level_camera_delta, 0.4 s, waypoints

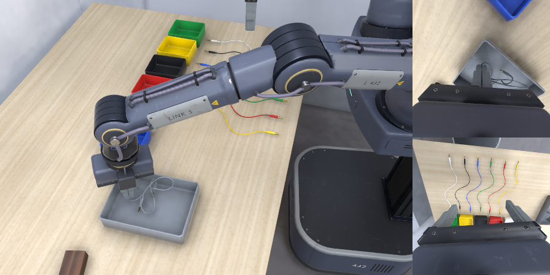R 85 489 785, 0 100 0, -13 0 -99, 110. L -196 690 425, -10 99 -2, 94 10 31, 0. Camera 727, -3 77 64, 100 4 0

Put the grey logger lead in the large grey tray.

R500500500500500500500 L501508505501486499501
